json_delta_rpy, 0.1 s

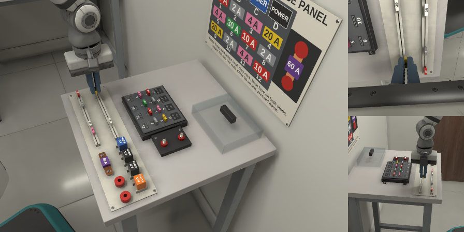R 463 -19 62, 0 0 -100, -95 33 0, 4. Camera 153 -598 626, 51 46 -73, 70 -71 5

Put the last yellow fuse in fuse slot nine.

{"arm": {"position": {"x": 14.6, "y": -14.3, "z": 0.1}, "grip": 0.00}}
